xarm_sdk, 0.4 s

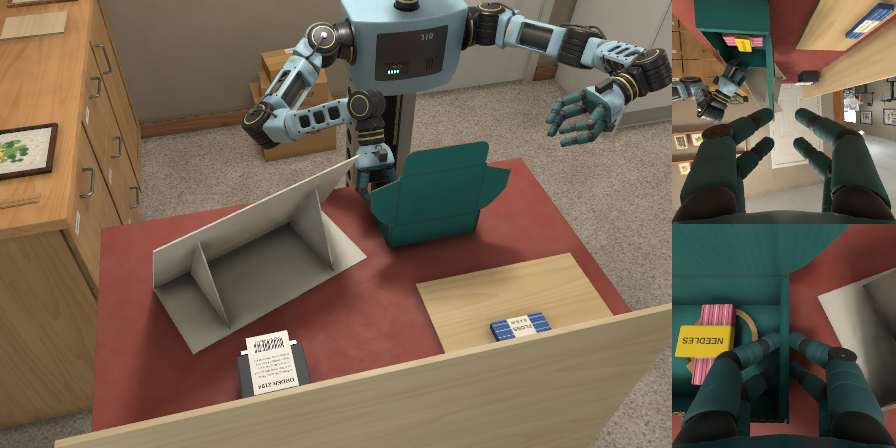R 544 -209 59, 58 1 -82, 1 -100 0, 3, tips 19 -9 130, 19 10 130, -19 10 130, -19 -9 130. L 631 130 264, 18 -91 -37, 98 17 7, 21, tips 19 19 131, 19 -19 131, -19 -19 131, -19 19 131. Base. Camera 1436 -525 975, -67 16 -72, 24 97 0
right.set_servo_cartesian([544.0, -209.3, 58.9, -179.9, -35.3, 0.8])
right.set_gripper_position(20)
right.move_thumb(18.6, -8.6, 129.7)
right.move_index(18.6, 10.3, 130.2)
right.move_middle(-18.6, 9.8, 130.3)
right.move_ring(-18.6, -9.0, 130.0)
left.set_servo_cartesian([630.8, 130.4, 264.4, 169.9, 68.0, 90.4])
left.set_gripper_position(163)
left.move_thumb(18.6, 18.9, 131.1)
left.move_index(18.6, -18.8, 131.0)
left.move_middle(-18.6, -18.8, 131.0)
left.move_ring(-18.6, 18.8, 131.0)
base.move(0.0, 0.0, 0.0)

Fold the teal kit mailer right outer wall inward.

right.set_servo_cartesian([542.9, -153.2, 59.0, -179.8, -35.3, 0.7])
right.set_gripper_position(0)
right.move_thumb(18.6, 18.1, 111.7)
right.move_index(18.6, -29.3, 98.7)
right.move_middle(-18.6, -29.9, 99.5)
right.move_ring(-18.6, 29.2, 100.2)
left.set_servo_cartesian([630.9, 130.9, 264.3, 170.0, 68.1, 90.4])
left.set_gripper_position(167)
left.move_thumb(18.6, 19.1, 131.2)
left.move_index(18.6, -19.3, 131.1)
left.move_middle(-18.6, -19.1, 131.0)
left.move_ring(-18.6, 19.1, 131.1)
base.move(0.1, -0.1, 0.0)
